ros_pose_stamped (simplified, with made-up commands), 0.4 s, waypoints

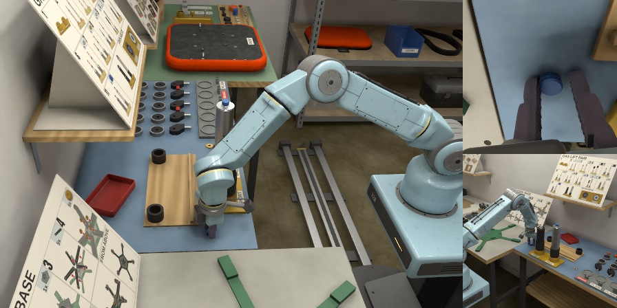R 666 78 15, 0 0 -100, 26 -96 0, 26. Camera 740 858 848, -11 -80 -59, -99 10 6
pose: {position: {x: 0.6662, y: 0.0776, z: 0.0147}, orientation: {x: -0.991, y: -0.133, z: 0.001, w: 0.001}}
gripper: {position: 0.0262}

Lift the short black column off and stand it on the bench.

pose: {position: {x: 0.6662, y: 0.0776, z: 0.0287}, orientation: {x: -0.991, y: -0.133, z: 0.002, w: 0.001}}
gripper: {position: 0.0297}
